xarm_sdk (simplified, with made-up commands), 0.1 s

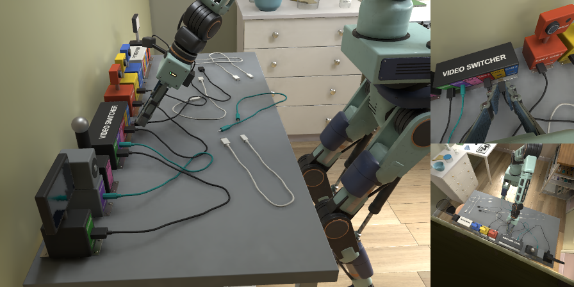R 673 176 851, 55 0 -83, -1 -100 0, 18. Base. Camera 516 1093 1313, -2 -86 -51, -100 3 -2
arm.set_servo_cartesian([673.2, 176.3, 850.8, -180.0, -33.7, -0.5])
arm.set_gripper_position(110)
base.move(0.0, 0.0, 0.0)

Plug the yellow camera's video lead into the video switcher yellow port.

arm.set_servo_cartesian([677.5, 176.4, 849.5, -179.9, -33.8, -0.3])
arm.set_gripper_position(62)
base.move(0.1, 0.0, 0.0)
